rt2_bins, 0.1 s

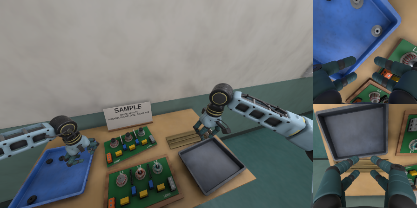R 415 -304 176, 0 0 -100, -9 100 0, 24, tips 19 -20 131, 19 20 131, -19 20 131, -19 -21 131. L 473 278 67, -1 -1 -100, 68 -74 0, 31, tips 19 24 109, 19 -24 109, -19 -24 109, -19 23 109. Base. Camera 139 -16 588, 80 -15 -58, -19 -98 0

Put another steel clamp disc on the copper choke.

0 128 128 128 128 128 128 199 128 128 128 128 128 128 128 128 128 128 128 128 138 144 124 128 128 108 184 128 128 128 128 128 128 128 128 128 128 128 128 128 128 128
